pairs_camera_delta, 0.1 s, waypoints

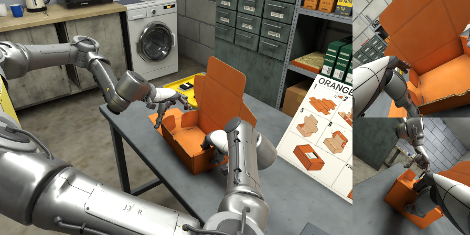R 110 128 921, -14 58 80, -49 -74 45, 11, tips 16 35 135, 25 63 135, 6 61 135, -11 47 65. L -6 -3 1047, 21 73 65, -76 54 -36, 104, tips 7 25 127, 25 -121 131, 6 -113 135, -11 -43 71. Base. Camera 667, -3 -84 -55

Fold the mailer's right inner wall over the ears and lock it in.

R: position x=-2 y=+19 z=+9 rotation rx=-4.0 ry=-0.2 rz=+1.7 grip=-11 thumb thumb_x=+0 thumb_y=+4 thumb_z=-1 index index_x=+1 index_y=+1 index_z=+1 middle middle_x=+0 middle_y=+0 middle_z=+0 ring ring_x=+1 ring_y=-3 ring_z=+2 | L: position x=+7 y=-4 z=+9 rotation rx=+0.0 ry=+0.1 rz=-0.2 thumb thumb_x=+0 thumb_y=+1 thumb_z=-1 index index_x=+0 index_y=+0 index_z=+0 middle middle_x=+0 middle_y=+1 middle_z=+0 ring ring_x=+0 ring_y=+0 ring_z=+0 | base forward=+0 left=+0 turn_left=+0.0
